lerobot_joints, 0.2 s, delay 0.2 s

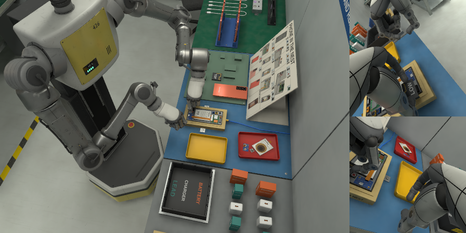R joints 20 12 -68 122 -17 -99 62, 441 42 875, 11 2 -99, 98 15 11, 9, tips 17 33 122, 18 69 123, 7 47 80, -11 43 71. L joints 11 52 -35 133 56 -66 -12, 438 190 854, -1 1 -100, -36 93 1, 19, tips 16 -26 122, 17 -75 124, 7 -48 68, -11 -46 61. Torso joints 778. Base. Camera 820 -463 1860, -34 45 -82, 84 53 -6
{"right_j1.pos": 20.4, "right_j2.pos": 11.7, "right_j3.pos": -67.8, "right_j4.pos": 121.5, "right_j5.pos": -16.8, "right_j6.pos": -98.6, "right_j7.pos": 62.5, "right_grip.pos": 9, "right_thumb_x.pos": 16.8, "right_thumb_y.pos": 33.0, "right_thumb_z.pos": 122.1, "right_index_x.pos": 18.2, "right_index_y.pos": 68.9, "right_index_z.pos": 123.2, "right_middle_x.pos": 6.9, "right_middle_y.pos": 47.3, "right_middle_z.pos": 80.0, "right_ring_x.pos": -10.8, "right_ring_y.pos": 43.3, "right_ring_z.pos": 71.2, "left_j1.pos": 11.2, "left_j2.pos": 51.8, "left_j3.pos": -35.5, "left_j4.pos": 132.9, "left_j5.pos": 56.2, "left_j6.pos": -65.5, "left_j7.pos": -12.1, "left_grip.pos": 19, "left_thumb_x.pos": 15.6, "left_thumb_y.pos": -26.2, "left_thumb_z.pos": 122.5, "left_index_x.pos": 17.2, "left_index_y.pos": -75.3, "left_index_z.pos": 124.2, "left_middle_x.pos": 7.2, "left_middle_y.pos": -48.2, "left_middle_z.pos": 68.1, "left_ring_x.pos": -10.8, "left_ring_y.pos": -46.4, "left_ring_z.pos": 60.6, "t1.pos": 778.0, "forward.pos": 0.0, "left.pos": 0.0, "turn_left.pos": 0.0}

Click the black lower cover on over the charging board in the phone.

{"right_j1.pos": 20.4, "right_j2.pos": 11.7, "right_j3.pos": -67.9, "right_j4.pos": 121.5, "right_j5.pos": -16.9, "right_j6.pos": -98.6, "right_j7.pos": 62.5, "right_grip.pos": 9, "right_thumb_x.pos": 16.5, "right_thumb_y.pos": 32.9, "right_thumb_z.pos": 122.1, "right_index_x.pos": 18.1, "right_index_y.pos": 69.0, "right_index_z.pos": 123.2, "right_middle_x.pos": 6.8, "right_middle_y.pos": 47.7, "right_middle_z.pos": 79.9, "right_ring_x.pos": -10.8, "right_ring_y.pos": 43.5, "right_ring_z.pos": 71.0, "left_j1.pos": 15.0, "left_j2.pos": 45.1, "left_j3.pos": -40.0, "left_j4.pos": 129.7, "left_j5.pos": 50.3, "left_j6.pos": -67.3, "left_j7.pos": -8.8, "left_grip.pos": 4, "left_thumb_x.pos": 16.6, "left_thumb_y.pos": -38.4, "left_thumb_z.pos": 119.3, "left_index_x.pos": 19.2, "left_index_y.pos": -62.8, "left_index_z.pos": 119.8, "left_middle_x.pos": 7.1, "left_middle_y.pos": -48.2, "left_middle_z.pos": 68.0, "left_ring_x.pos": -10.8, "left_ring_y.pos": -46.5, "left_ring_z.pos": 61.4, "t1.pos": 778.1, "forward.pos": 0.2, "left.pos": 0.1, "turn_left.pos": 0.0}
